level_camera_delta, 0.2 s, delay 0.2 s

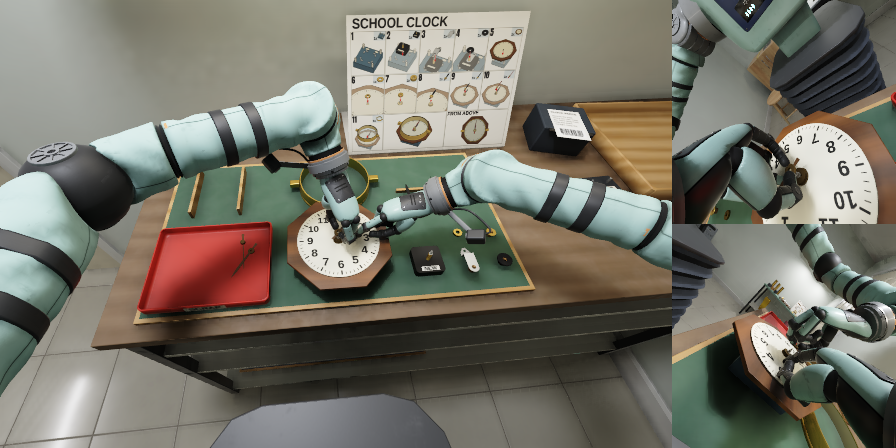R 89 464 308, -29 96 0, -96 -29 0, 0, tips 28 66 79, 24 93 102, 5 33 54. L 13 433 291, 0 100 0, -57 1 82, 3, tips 15 -27 91, 17 -47 93, 5 -38 53. Base. Head -5 46. Camera 521, 1 81 58, 100 -1 0

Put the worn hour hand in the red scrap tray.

R500504500500500498500t500500500i499492503m500500500 L500494501500500500497t501492496i501509495m500500500 B500500500
